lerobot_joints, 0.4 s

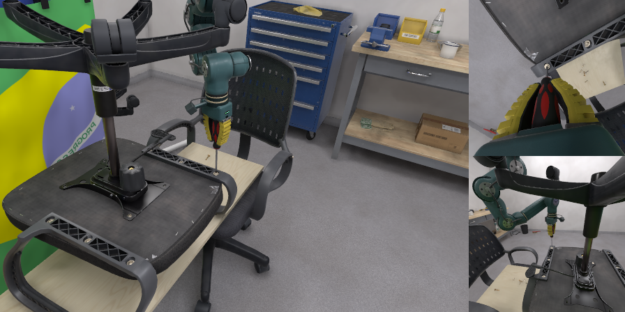R joints 41 -59 63 110 4 -114 -115, 112 -161 889, 3 5 -100, -97 26 -2, 15. Torso joints 316. Base. Camera 529 -955 1425, -34 76 -55, 89 45 7
{"j1.pos": 41.2, "j2.pos": -59.4, "j3.pos": 63.2, "j4.pos": 109.8, "j5.pos": 3.8, "j6.pos": -114.2, "j7.pos": -114.9, "grip.pos": 16, "t1.pos": 315.9, "forward.pos": 0.0, "left.pos": 0.0, "turn_left.pos": 0.0}

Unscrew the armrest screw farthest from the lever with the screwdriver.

{"j1.pos": 41.0, "j2.pos": -57.2, "j3.pos": 62.2, "j4.pos": 107.7, "j5.pos": 4.2, "j6.pos": -114.9, "j7.pos": -155.0, "grip.pos": 4, "t1.pos": 324.6, "forward.pos": 0.0, "left.pos": -0.1, "turn_left.pos": 0.0}
